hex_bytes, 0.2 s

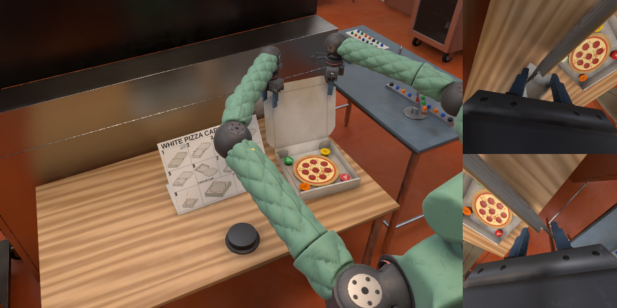R 376 925 1471, 0 100 0, 27 0 96, 45. L 107 929 1396, 0 100 0, 71 0 -71, 45. Base. Camera 2023, -4 65 76, 100 6 0

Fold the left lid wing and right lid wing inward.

8008008008008008009797FC80A802800800800980800800800
